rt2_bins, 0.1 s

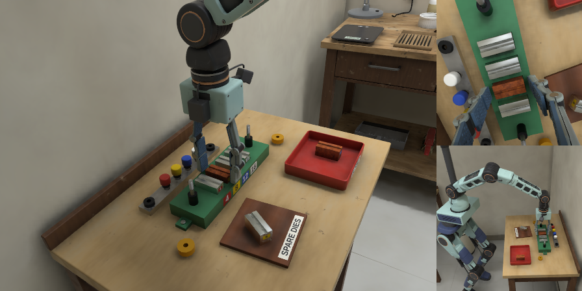R 639 39 53, 0 0 -100, -95 -32 0, 66. Base. Camera 200 350 465, 67 -48 -56, -62 -78 -7

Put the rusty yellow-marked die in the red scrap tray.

0 128 128 127 128 128 128 206 128 128 128
